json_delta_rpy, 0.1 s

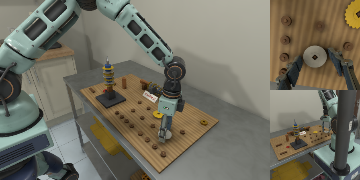R 483 -261 39, -1 1 -100, 91 42 0, 67. Base. Camera 92 -548 510, 54 68 -50, 79 -62 1

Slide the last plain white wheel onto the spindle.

{"arm": {"rotation": {"roll": -0.1, "pitch": -0.2, "yaw": 0.0}}}
